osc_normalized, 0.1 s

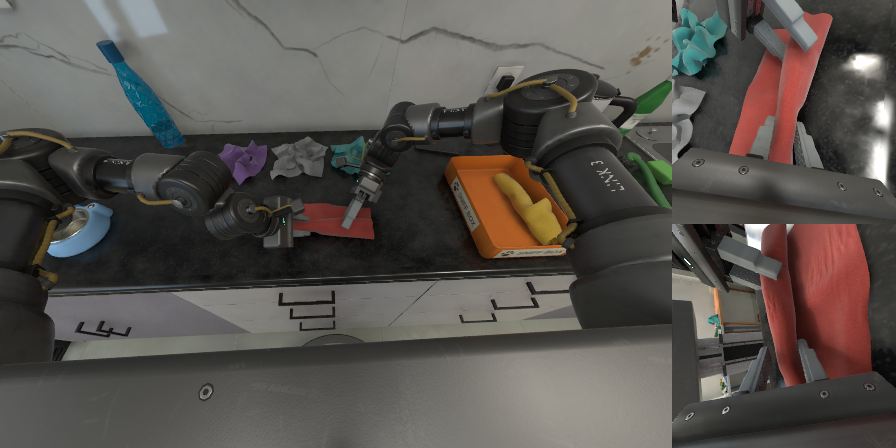R 449 -48 37, -66 50 -57, 66 1 -75, 38. L 446 61 32, 38 -50 -78, -89 1 -45, 27. Base. Head -3 56. Camera 121 -4 520, 56 -3 -83, -5 -100 0

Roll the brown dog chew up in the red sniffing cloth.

[-0.004, 0.003, 0.003, 0.011, -0.098, 0.010, 0.25, 0.000, 0.000, 0.000, 0.000, 0.000, 0.000, 0.58, 0.000, 0.000, 0.000, 0.000, 0.000]
